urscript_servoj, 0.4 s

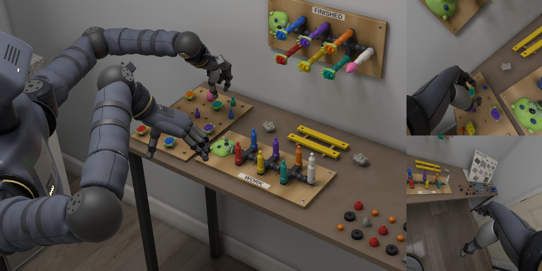R joints 125 36 -81 117 92 -97 81, 432 -88 325, 0 0 -100, 100 0 0, 96, tips 15 -12 123, 21 106 124, 4 106 125, -13 107 122, -28 104 102. L joints 89 69 -81 102 56 -90 75, 558 438 140, 0 0 -100, -72 -70 0, 16, tips 15 -25 124, 15 -69 125, 6 -43 74, -10 -40 66, -21 -39 59. Torso joints 585. Base. Camera 485 -1261 1205, 1 81 -58, 100 -5 -7
servoj([2.1739, 0.6300, -1.4181, 2.0419, 1.5978, -1.6997, 1.4118]) # right
rq_move(0) # right
set_thumb([0.015, -0.012, 0.123]) # right
set_index([0.021, 0.106, 0.124]) # right
set_middle([0.004, 0.106, 0.125]) # right
set_ring([-0.013, 0.107, 0.122]) # right
set_little([-0.028, 0.104, 0.102]) # right
servoj([1.5613, 1.2072, -1.4053, 1.7816, 0.9772, -1.5647, 1.3023]) # left
rq_move(212) # left
set_thumb([0.015, -0.025, 0.124]) # left
set_index([0.015, -0.069, 0.125]) # left
set_middle([0.006, -0.043, 0.074]) # left
set_ring([-0.010, -0.040, 0.066]) # left
set_little([-0.021, -0.039, 0.059]) # left
set_torso([0.585])
set_base([0.000, 0.000, 0.0000])

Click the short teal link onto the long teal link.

servoj([1.5044, 1.1774, -1.3959, 1.4905, 0.9210, -1.4747, 1.2585]) # left
rq_move(213) # left
set_thumb([0.015, -0.024, 0.124]) # left
set_middle([0.006, -0.044, 0.074]) # left
set_base([0.000, 0.000, -0.0002])
